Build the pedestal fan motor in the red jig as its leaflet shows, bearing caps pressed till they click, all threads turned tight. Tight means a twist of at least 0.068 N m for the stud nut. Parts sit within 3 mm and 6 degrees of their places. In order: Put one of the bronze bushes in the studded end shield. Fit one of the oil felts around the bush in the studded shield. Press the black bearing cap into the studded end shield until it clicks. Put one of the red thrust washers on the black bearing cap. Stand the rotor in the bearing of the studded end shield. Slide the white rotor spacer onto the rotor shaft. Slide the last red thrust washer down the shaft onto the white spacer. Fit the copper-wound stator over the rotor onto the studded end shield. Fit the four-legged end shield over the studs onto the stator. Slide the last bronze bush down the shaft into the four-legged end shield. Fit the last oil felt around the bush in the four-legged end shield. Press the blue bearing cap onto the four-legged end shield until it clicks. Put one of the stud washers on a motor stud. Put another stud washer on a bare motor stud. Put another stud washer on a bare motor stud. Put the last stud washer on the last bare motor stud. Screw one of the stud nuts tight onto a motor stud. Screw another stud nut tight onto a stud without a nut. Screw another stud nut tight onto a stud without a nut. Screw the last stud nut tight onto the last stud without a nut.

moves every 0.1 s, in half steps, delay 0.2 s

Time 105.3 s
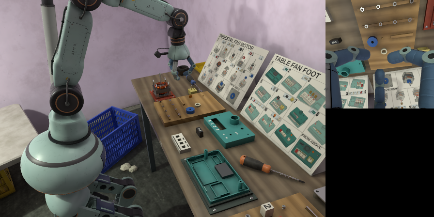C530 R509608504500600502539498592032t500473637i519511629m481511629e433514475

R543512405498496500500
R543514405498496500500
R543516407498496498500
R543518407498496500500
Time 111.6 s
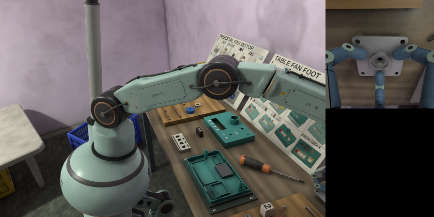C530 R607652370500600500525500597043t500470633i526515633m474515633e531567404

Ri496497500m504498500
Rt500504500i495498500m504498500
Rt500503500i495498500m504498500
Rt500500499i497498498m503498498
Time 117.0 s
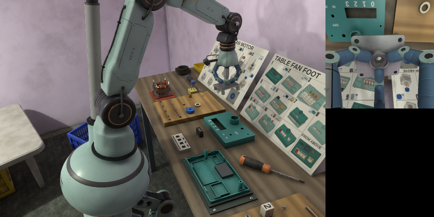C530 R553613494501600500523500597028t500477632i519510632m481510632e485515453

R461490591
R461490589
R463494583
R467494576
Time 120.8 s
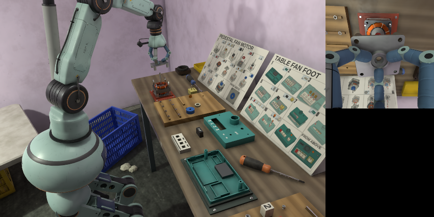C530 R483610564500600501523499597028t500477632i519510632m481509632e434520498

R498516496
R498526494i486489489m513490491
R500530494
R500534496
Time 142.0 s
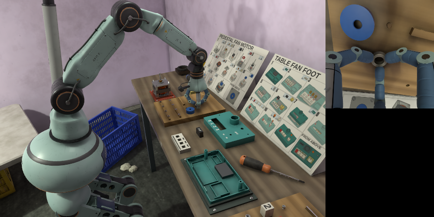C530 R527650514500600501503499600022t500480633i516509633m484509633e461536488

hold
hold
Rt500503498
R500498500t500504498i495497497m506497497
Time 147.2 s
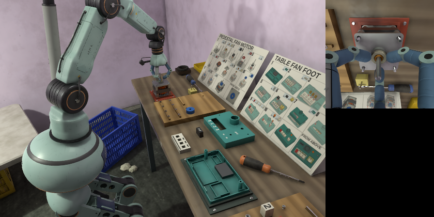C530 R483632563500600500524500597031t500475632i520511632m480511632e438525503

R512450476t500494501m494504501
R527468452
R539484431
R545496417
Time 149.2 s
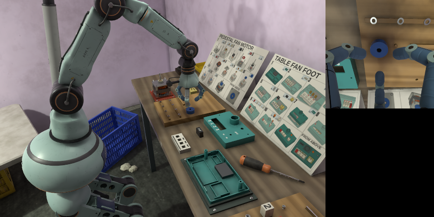C530 R517638501501600501525499597049t500467633i528516633m472516634e449524481

R500502500
R500512500
R502524500500498502500
R504536498
R504546498
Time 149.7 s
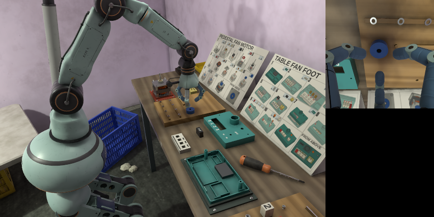C530 R516640501501600501524499597049t500467633i528516633m472516634e451525481

R500540500
R500526500
R500514500
R500504500
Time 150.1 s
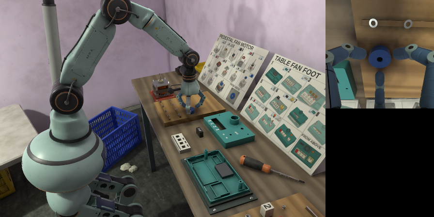C530 R517648501500600501524500597049t500467633i528516633m472516634e455528482

hold
Rt500506499i496498499m504498499
hold
hold
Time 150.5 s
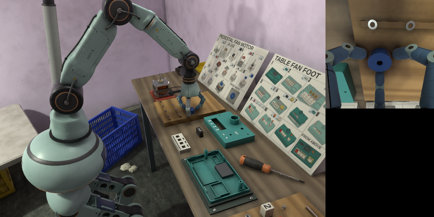C530 R517650501500600501524499597049t500467633i528516633m472516634e455529482

Rt500502500i495497500m505497500
Rt500507500
Ri496497500m504497500
Rt500501499i498499499m502498499
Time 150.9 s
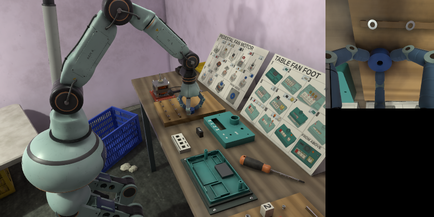C530 R517649501500600501524499597038t500473633i523514633m477514633e455528482

Rt500503497i492495495m508495495
Rt500507495i488493492m513493492
Rt500509495i487492492m514493492
Rt500509495i488493493
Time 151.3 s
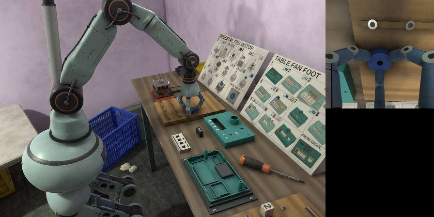C530 R517649501500600501524499597034t500475632i522512632m478512632e455528482

Rm512493493
hold
hold
R500486500
R500470500
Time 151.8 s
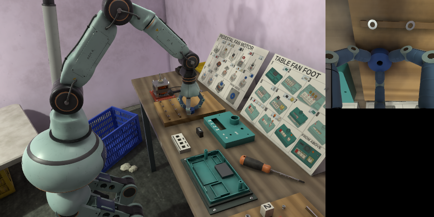C530 R517649501500600501524499597034t500475632i522512632m479513632e455528482

R498458504
R494454512
R484458532
R471462552
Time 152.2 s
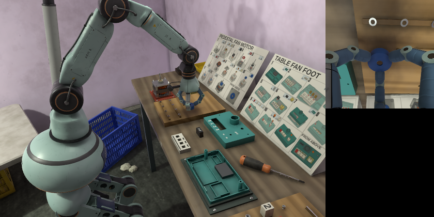C530 R517643501500600501524499597034t500475632i522512632m479513632e452526482

R461464567
R457462577
R457464581
R457466581
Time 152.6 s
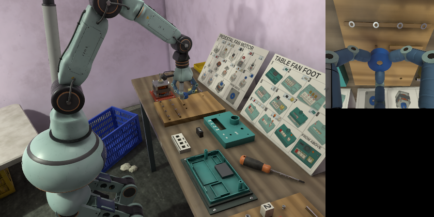C530 R509633516500600500524500597034t500475632i522512632m479513632e444521485

R455468581
R457468581
R455470583
R453472585500500500500
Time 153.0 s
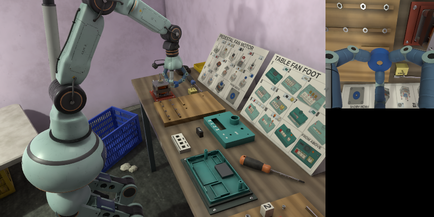C530 R499625534500600500524500597034t500475632i522512632m479513632e439519489

R455476583
R457478581
R459482575
R465490563
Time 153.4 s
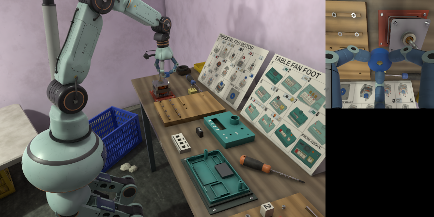C530 R489620553501600500524500597034t500475632i522512632m479513632e436520495

R477506542
R488522522
R496528510
R498526504t500509495i488494494
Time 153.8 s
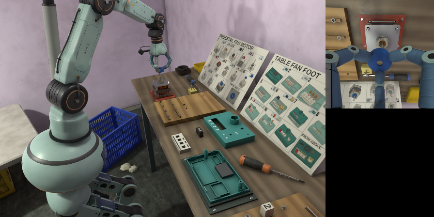C530 R484620562500600500524500597034t500475632i522512632m479513632e435521499

R500514500
R500504498
hold
hold
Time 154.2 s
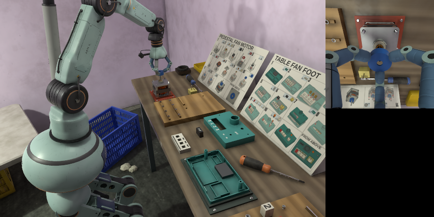C530 R483624563500600500524500597034t500475632i521512632m479513632e436522501

hold
R498502500500500502500
R496504500
R498506500
R500508500
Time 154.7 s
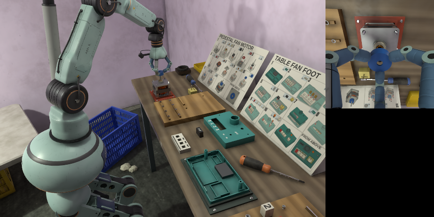C530 R483624563499600500524500597034t500475632i521512632m479513632e436523501

R500510500
R500512500
R500510500
R500510500
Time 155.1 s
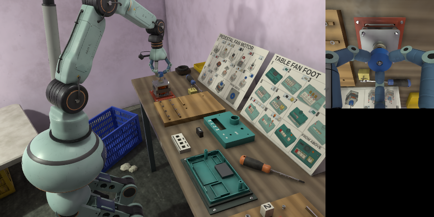C530 R483627563499600500524500597034t500475632i521512632m479513632e437523502

R500510500
R500510500
R500510500
R500510500
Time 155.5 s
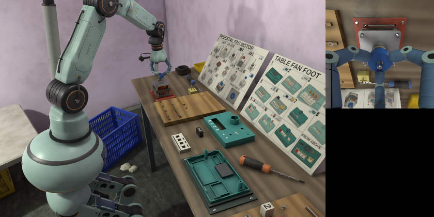C530 R483629563499600500524500597034t500475632i521512632m479513632e437524502

R500510500
R500510500
R500510500
R500510500
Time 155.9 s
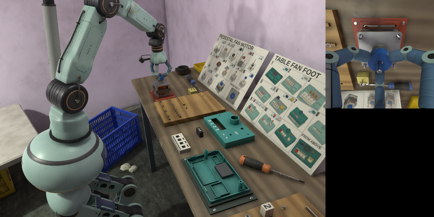C530 R483631563499600500524500597034t500475632i521512632m479513632e438524503

R500510500
R500510500
R500510500
R500510500
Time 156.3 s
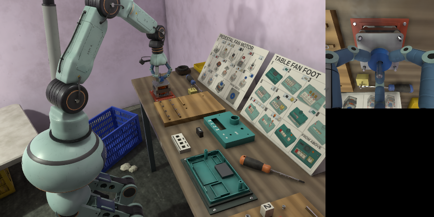C530 R483633563499600500524500597034t500475632i521512632m479513632e439525504

R500510500
R500510500
R500508500
R500506500
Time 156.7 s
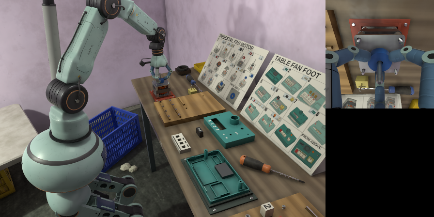C530 R483635563499600500524500597034t500475632i521512632m478513632e439526504

R500510500
R500510500
R500510500
hold
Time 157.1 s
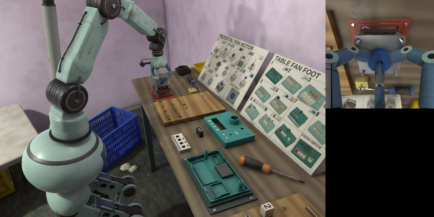C530 R483636563499600501524500597034t500475632i521513631m478512632e440526505

hold
Rt500505498i494497498m507497497
R498506500t500500501i499500500m501500500
Rt500498500i502501500m498501500
R500502500t500495500i504502500m497502500
R500488500t500494500i505503501m496503500
R500470500t500495500i505503501m496503500
R500448500i503501501m497501500
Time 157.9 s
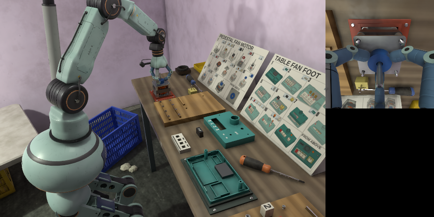C530 R483636563499600500524500597039t500473632i523514631m476514632e440526505

R500436500t500504500i495497500m505497500
R500440496t500511500i490494500m510494500
R504452490i490494500m510494500
R510476470t500512500i491495500m510494500
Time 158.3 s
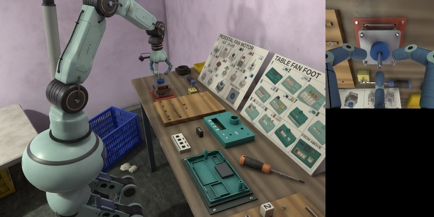C530 R483626563499600501524500597046t500469632i526515632m473515632e437523501

R519498448t500501499i498499498m503499498
R525516428500502500500t500501500i497498500m503498500
R527528418t500501500m502499500
R527538414500502500500t500503501
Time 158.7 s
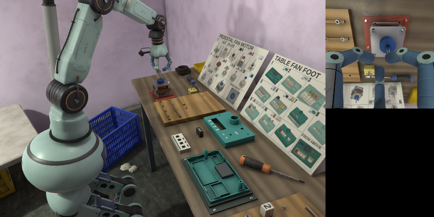C530 R485620557499600501524500597020t500482632i516509632m484509632e435520496

R527546420t500499500m501500500
R523552432498502498500t500503498i494497497m506497497
R517552448t500500499i499500500m500499500
R510542470t500504499i496498498m504498498
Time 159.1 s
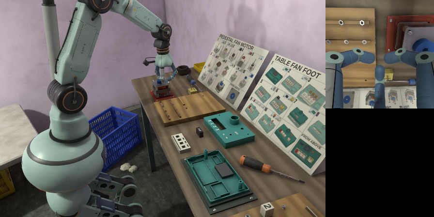C530 R492630537499600501525499597018t500481632i514508633m486508632e437519489

R506530486t500506498i494496496m506496496
R502516496t500500501i500499500m500500501
Rt500499501i504502502m496502502
Rt500498502
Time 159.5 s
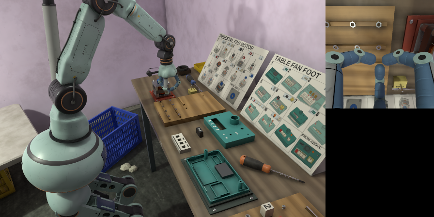C530 R494638531500600500526500597006t500487630i509505629m491505629e440520490

hold
R500502500m499501501
R500516500
R502530500
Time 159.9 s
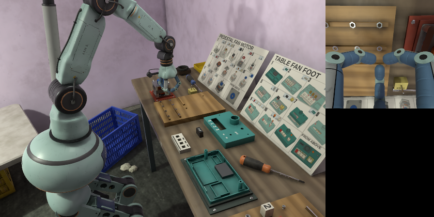C530 R494638531500600500526500597015t500485632i513508632m487508632e440520490

R502542500500502500500
R500546500
R500536500
R500522500
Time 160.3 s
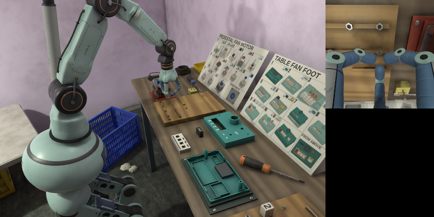C530 R494644531500600500526500596015t500485632i514508632m486508633e443523492

hold
R500502500
Rt500505500i496498500m504497500
hold
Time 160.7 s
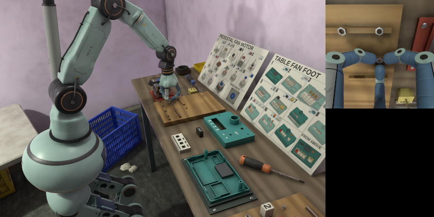C530 R494650531500600500527500596015t500485632i514508632m486508633e446525494

Rt500505500i496498500m504497500
Rt500504500i496498500m505497500
Rt500504500i496498500m505498500
Rt500501499i498499499m502499498
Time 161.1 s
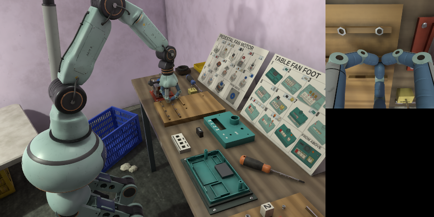C530 R494650531500600500527500596007t500489632i510506632m490506633e446525494

Rt500503497i495497496m505497495
Ri495497495
Rm505498496
hold
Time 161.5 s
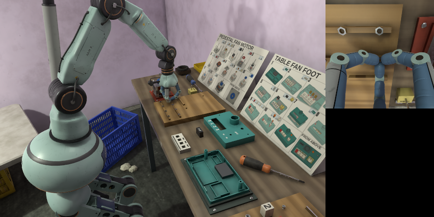C530 R494650531500600500527500596006t500490633i510506633m490505633e446525494

hold
R500492500
R500484500
R500470500502502500500
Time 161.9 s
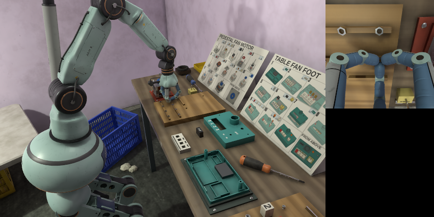C530 R494650531500600500527500596006t500490633i510506633m491505633e446525494

R500460504500506500500
R500456520500516500500
R499456538500526500500
R499460550500532500500
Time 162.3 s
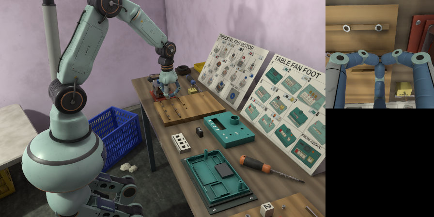C530 R494644531500600501529499596006t500490633i510506633m491505633e443522492

R499462556500534500500
R499464562500534500500
R499468562500534500500
R499476558500532500500
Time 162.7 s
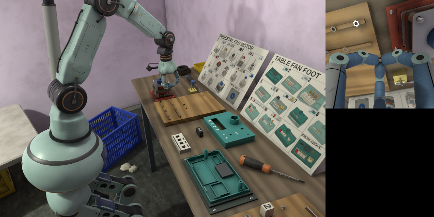C530 R494634541501600501549499587006t500490633i510506633m491505633e440522494

R499480552500528500500i495498496m504497497
R499488538502520500500
R502496524502512500500
R500500512500506500500
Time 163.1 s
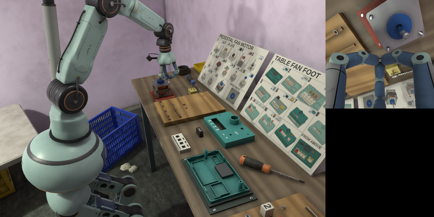C530 R493628555501600500570499571006t500490633i510506633m491505633e441524499

R500500504500502500500
hold
hold
R500514498
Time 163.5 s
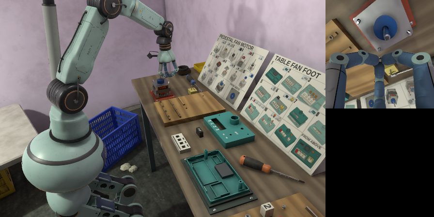C530 R493628557501600500573499568006t500490633i510506632m490505633e441525500

R500528498
R500532498
R500526500
R500514500
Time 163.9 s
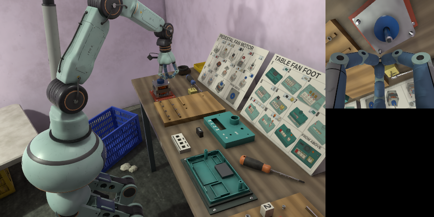C530 R493631557500600501573499568006t500490633i510506632m490505633e442526501

hold
Rt500503497m504498498
hold
hold
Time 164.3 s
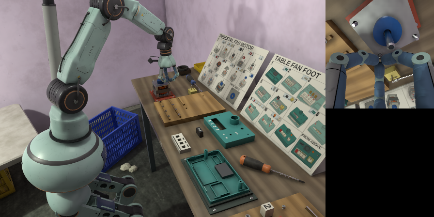C530 R494634557501600501573499568006t500490633i510506632m490505633e443527502

R500502500
R500504500
R500506500
R500508500
